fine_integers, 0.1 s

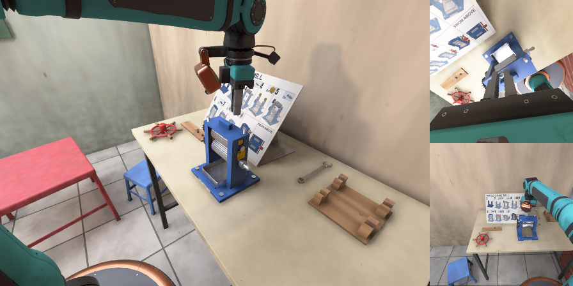R 578 -100 232, 0 1 -100, -68 -73 -1, 12. Camera 134 -351 448, 68 50 -54, 58 -81 -1
57778,-9975,23160,-29103,11461,38,1221

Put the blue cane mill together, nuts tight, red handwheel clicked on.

54830,-14285,22056,-29758,10243,35,41
